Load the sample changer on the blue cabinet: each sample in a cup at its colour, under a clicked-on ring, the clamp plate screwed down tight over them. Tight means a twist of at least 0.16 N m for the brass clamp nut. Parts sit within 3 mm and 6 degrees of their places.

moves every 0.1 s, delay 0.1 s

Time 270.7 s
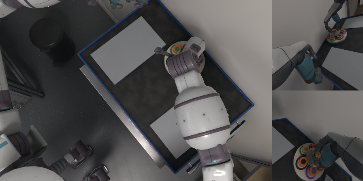C580 R548734325502600498556501583028t521534653i534582655m509582655e555674192 L488722373500600500400500493025t524473633i525410635m509446593e356695348

R502500500501460502500e514530487
R502500501501461502500
R501500501501461502500e509542505
R501501501500460501500e506559517 Le500500500
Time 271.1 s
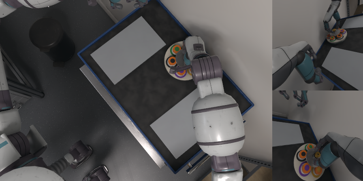C580 R548734325501600499502501600028t521534653i534582655m509582655e560685186 L488722373500600500400500493025t524473633i525410635m509446593e356695348

R502501501500460501500e500563528
R502502501499463502500
R502502501499470501500
R500500501499481501500
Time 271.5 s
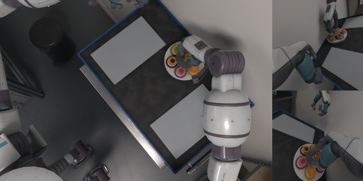C580 R549734326501600500450500587028t521534653i534582655m509582655e561706195 L488722373500600500400500493025t524473633i525410635m509446593e355694348

R499499500
hold
hold
hold
